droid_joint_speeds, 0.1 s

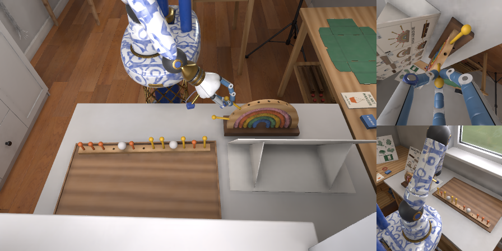R joints 4 31 34 134 87 24 118, 351 320 180, -1 70 -71, -100 -3 -1, 3, tips 0 -10 146, 9 4 146, -8 4 146. Torso joints 566. Base. Camera 939 229 836, -59 -6 -81, -4 100 -4

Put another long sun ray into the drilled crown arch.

[-0.05, 0.08, 0.01, -0.04, 0.12, -0.06, -0.11, 1.00, 0.000, 0.000, 0.000, 0.000, 0.000, 0.000, 0.000, 0.000, 0.000, 0.000, 0.000, 0.000, 0.00]
